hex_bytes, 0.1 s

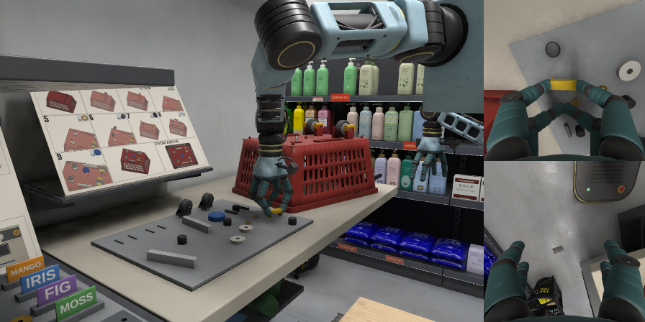R 649 257 1215, 0 100 0, -85 0 -52, 112, tips 19 -66 131, 19 66 131, -19 66 131, -19 -66 131. L 70 267 868, 0 100 0, -82 0 -58, 30, tips 19 22 129, 19 -24 131, -19 -5 125, -19 5 125. Base. Camera 303, 0 17 99, 100 0 0

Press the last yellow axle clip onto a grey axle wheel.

8008008008008008000008008008008008008008008008008008008007DC7CB6FA800800800DD7800800800800800800800800800800800800800800800
